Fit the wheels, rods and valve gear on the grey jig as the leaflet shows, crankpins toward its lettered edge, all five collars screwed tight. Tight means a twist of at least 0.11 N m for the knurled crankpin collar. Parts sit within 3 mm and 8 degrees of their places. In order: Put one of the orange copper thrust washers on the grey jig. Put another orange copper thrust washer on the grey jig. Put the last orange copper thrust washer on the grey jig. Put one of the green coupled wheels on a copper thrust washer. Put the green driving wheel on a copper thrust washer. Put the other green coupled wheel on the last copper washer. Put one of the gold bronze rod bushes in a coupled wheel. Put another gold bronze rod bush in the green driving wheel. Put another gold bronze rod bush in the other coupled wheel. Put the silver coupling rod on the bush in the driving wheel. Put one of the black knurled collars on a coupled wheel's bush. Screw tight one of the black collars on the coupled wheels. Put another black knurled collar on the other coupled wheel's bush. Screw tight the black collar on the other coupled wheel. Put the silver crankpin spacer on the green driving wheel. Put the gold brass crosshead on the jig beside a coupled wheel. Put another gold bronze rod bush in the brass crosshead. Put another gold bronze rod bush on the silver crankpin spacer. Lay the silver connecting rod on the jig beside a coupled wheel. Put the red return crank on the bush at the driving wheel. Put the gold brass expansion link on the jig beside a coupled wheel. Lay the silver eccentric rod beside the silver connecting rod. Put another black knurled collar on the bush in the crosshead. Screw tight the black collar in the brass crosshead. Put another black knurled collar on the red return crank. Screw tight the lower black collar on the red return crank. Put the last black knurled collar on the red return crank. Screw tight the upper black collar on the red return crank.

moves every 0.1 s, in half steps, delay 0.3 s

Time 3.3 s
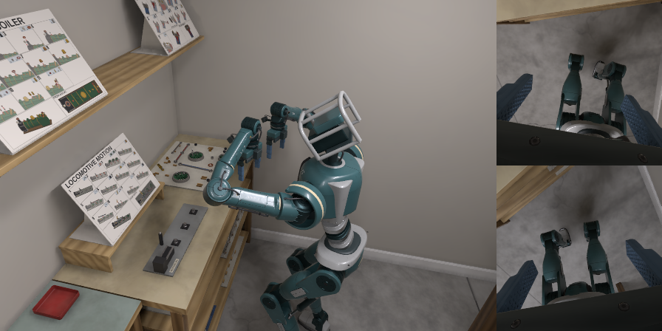C532 R538708611499600500557501582110e579688664 L506702555500600500557500582110e476681495

hold
B501499503
B502498510
B505497520
B508495531
B511493541
B513491549
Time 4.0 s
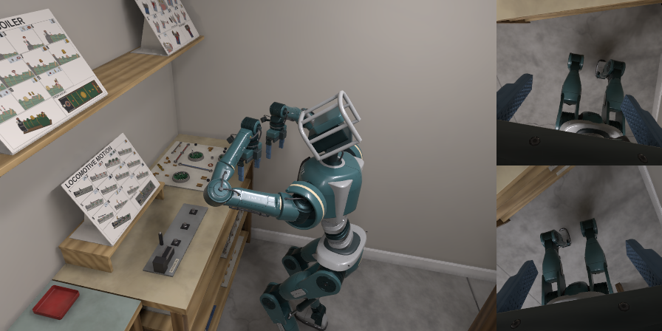C532 R536708611499600500555501584110e576688665 L506701554500600500555500584110e477681493

B515490557
B517489565
B518488572
B520487578
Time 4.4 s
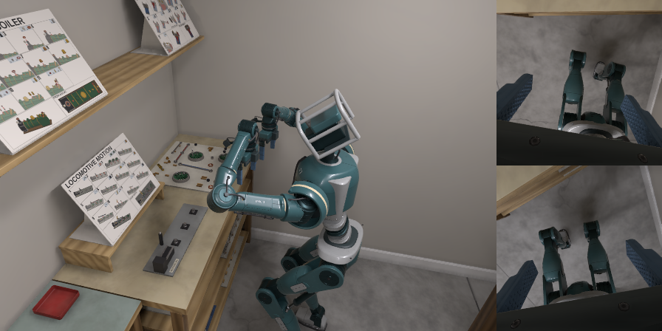C532 R526708609499600500545501589110e563688666 L503701549500600500545500589110e481681487

B521486581
B522486583
B522486583
B522486584
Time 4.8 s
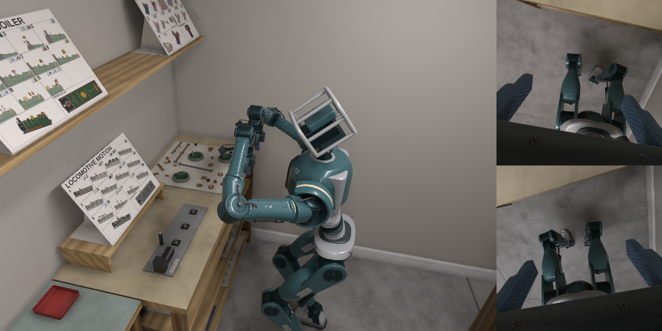C532 R508708600499600500522501598110e526688665 L499701537500600500522500598110e494681470

B521487582
B521487580
B520488575
B518488569
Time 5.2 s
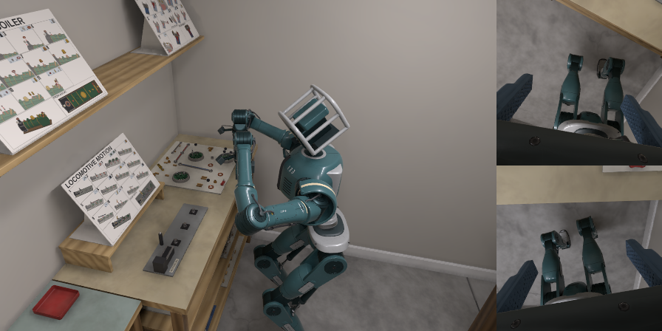C532 R492708588499600499498501600110e494688655 L499702524500600500498500600110e510681458

B516489562
B514491555
B512492546
B509494537
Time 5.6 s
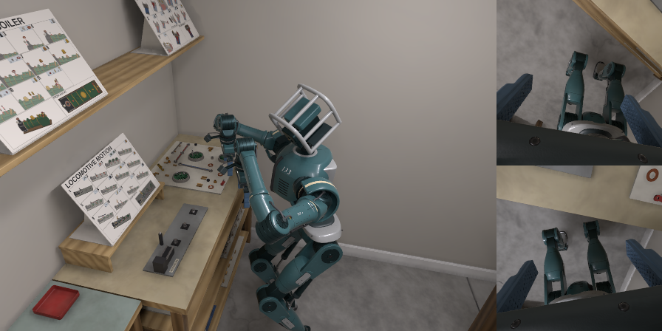C532 R481708576500600499479501598110e475688644 L500702514500600500480500598110e522681452

B506495526
B504497516
hold
hold
